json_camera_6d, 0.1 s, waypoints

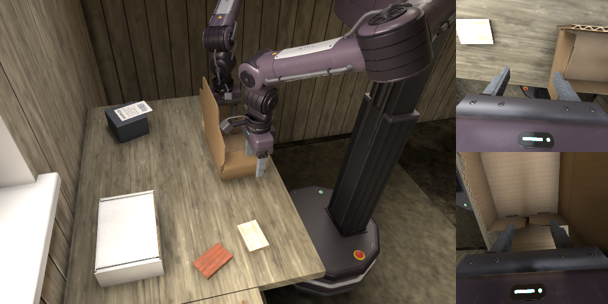R -19 -110 1157, -2 75 66, -96 16 -21, 62. L 73 27 924, -2 75 66, -28 -64 72, 76. Base. Camera 1565, 1 -74 -67
{"right": {"position": [-0.019, -0.110, 1.157], "rotation": [0.268, 0.644, -0.717, -0.963, 0.163, -0.214], "gripper": 0.062}, "left": {"position": [0.073, 0.027, 0.924], "rotation": [-0.961, 0.172, -0.219, -0.278, -0.641, 0.715], "gripper": 0.076}, "base": [0.000, 0.000, 0.000]}

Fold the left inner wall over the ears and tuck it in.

{"right": {"position": [-0.017, -0.106, 1.164], "rotation": [0.268, 0.643, -0.717, -0.963, 0.169, -0.209], "gripper": 0.063}, "left": {"position": [0.063, 0.007, 0.946], "rotation": [-0.963, 0.171, -0.208, -0.269, -0.651, 0.710], "gripper": 0.076}, "base": [0.000, 0.000, 0.000]}
